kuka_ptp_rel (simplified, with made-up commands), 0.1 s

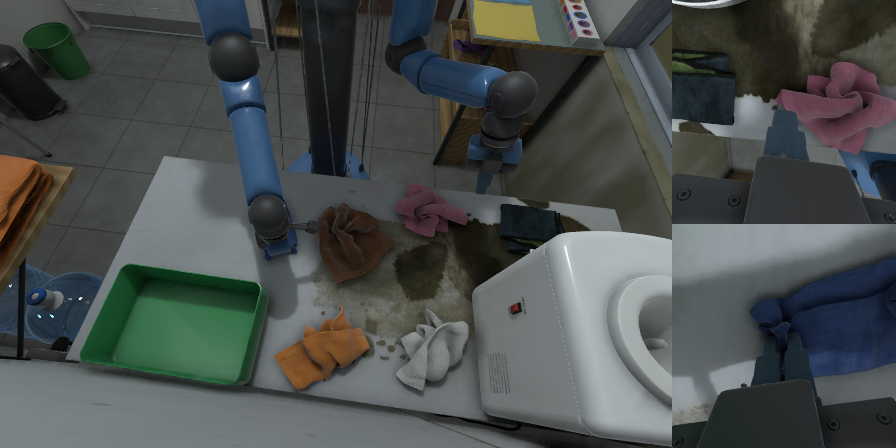R joints -23 29 43 0 -76 87, 527 -30 770, -6 -3 -100, -90 -43 7, 8. L joints 35 -4 121 -2 -102 -46, 375 432 953, 18 17 -97, -15 -97 -20, 0. Torso joints 762. Base. Camera 823 145 1540, -45 -5 -89, -14 99 2

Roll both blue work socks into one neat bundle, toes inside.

R: PTP_REL {A1 0.08, A2 -1.71, A3 4.03, A4 -0.09, A5 -2.34, A6 -1.66}
R: GRIP(6.7)
L: PTP_REL {A1 -0.01, A2 0.04, A3 -0.07, A4 0.00, A5 0.02, A6 0.01}
